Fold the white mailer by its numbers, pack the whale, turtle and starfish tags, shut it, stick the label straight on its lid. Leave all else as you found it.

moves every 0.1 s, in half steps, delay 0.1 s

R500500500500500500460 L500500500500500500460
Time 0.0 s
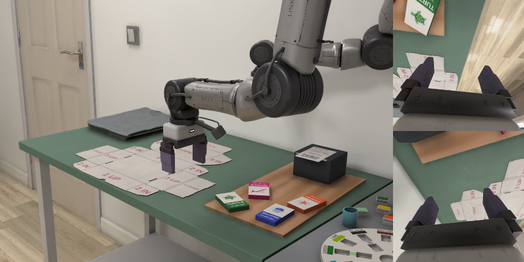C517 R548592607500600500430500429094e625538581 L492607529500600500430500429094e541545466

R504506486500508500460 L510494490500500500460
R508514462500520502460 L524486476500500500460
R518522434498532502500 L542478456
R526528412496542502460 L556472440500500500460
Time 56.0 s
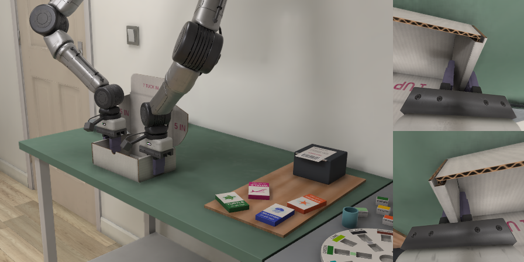C517 R469634588500600500426500567009e500534535 L429630625502600498426503567017e376527655

hold
L502502500
L502514498
L502526498
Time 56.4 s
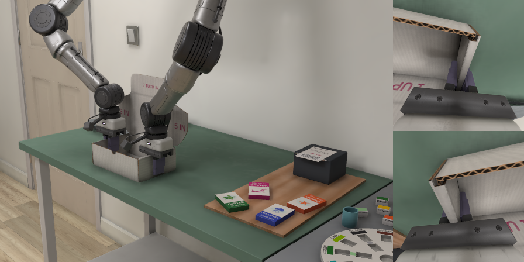C517 R469634588500600500426500567009e500534535 L428629626500600500426500567009e376528654

L502536498
R502508500500500500540 L502544500
R502508500500500500540 L504546500
R502508500500500500540 L504540500
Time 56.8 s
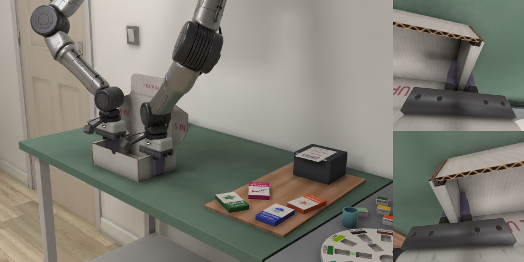C517 R469634588500600500426500567009e500534535 L428633625500600500426500567009e378529653

R504508498500500500537 L504532500
L504526500
R504502498 L504518500e512512506
R504498498 L504510500
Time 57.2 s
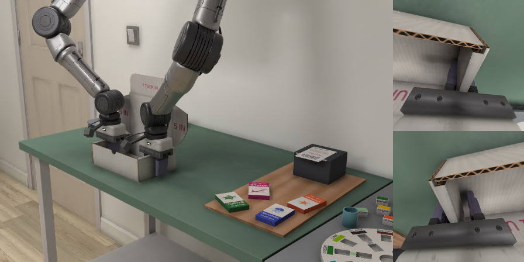C517 R469634588499600501426499567045e500534535 L428634625500600500426499567009e379530653

R504496498 L504508500
hold
hold
hold
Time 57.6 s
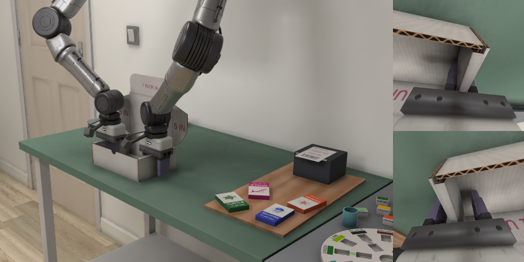C517 R469634588500600500426500567050e500534534 L428634625500600500426500567009e379530653

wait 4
R504502500
hold
hold
hold
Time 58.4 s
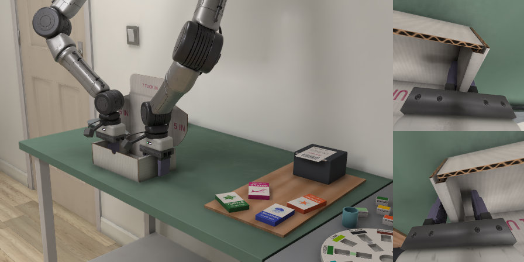C517 R469634588500600500426500567050e500534535 L428634625500600500426500567009e379530653

R504474498
R504446498
R502422498
R506412496500500500528e506466456
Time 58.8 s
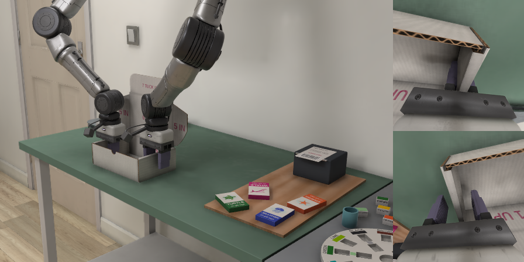C517 R469624588500600500426499567050e500530529 L428634625500600500426500567009e379530653

R524420478e524464448
R546438458500498500500e544462444
R564466444500482498500e570466450
R574490434500466498500e592474458
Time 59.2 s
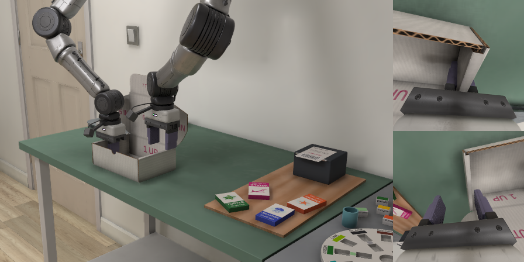C517 R478610581500600500422500563071e510522518 L428634625500600500426500567009e379530653

R576504432500460500500e602476466
R574506432500458500500e600474474
R574512430500458500500
R570520430500458500500
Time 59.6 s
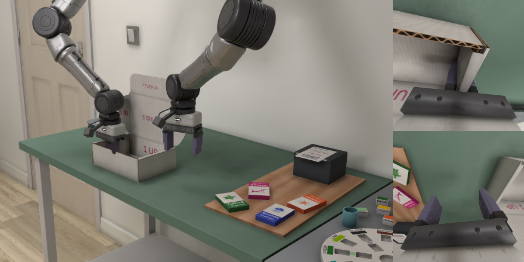C517 R493611566500600500407500536078e531516512 L428634625500600500426500567009e379530653

R568526428500458500500
R568528430500458500500
R568528430500458500500
R566528432500458500500
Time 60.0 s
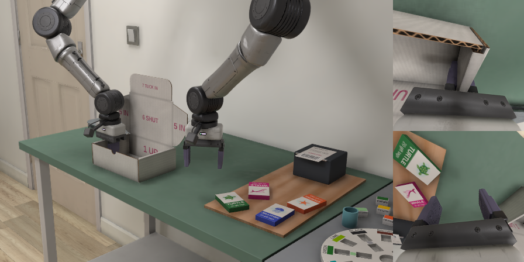C517 R508617551499600500400499505078e547511511 L428634625500600500426500567009e379530653

R562526434500458500500
R556522442500458500500
R546518454500458500500
R534514466500462500500
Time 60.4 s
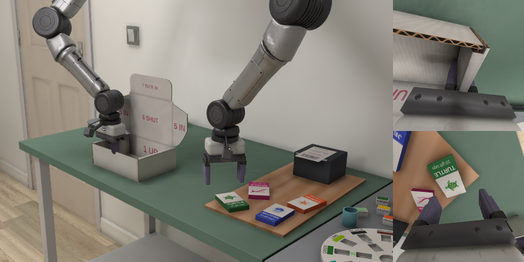C517 R520622538499600500404499473078e556507512 L428634625500600500426500567009e379530653

R518506482500476498500
hold
R502500498
R502500500
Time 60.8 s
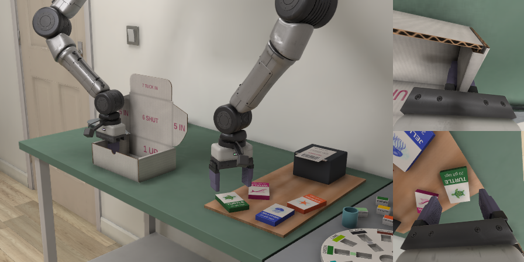C517 R522623536500600500407500463078e557507512 L428634625500600500426500567009e379530653

R502502498
R506514492e504508506
R512528484e498516510
R512540486500498500500e488522510
R506544488500498502472
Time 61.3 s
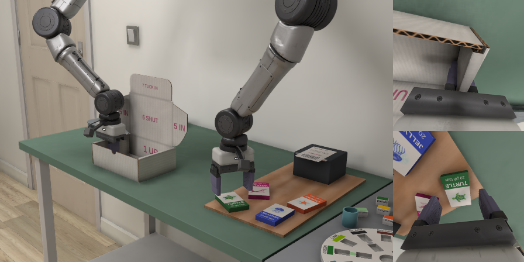C517 R523627534500600500407500463078e556510514 L428634625500600500426500567009e379530653

R504538496500498500500
R504524498
R502512500
hold
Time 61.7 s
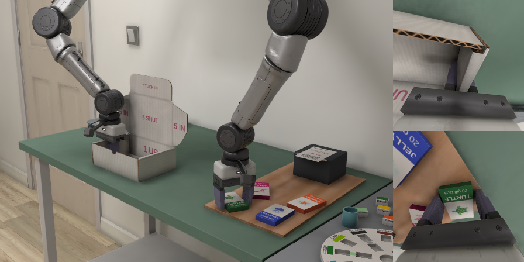C517 R524635533500600500408500462059e553514515 L428634625500600500426500567009e379530653

hold
hold
R502476498
R502448500500498500500
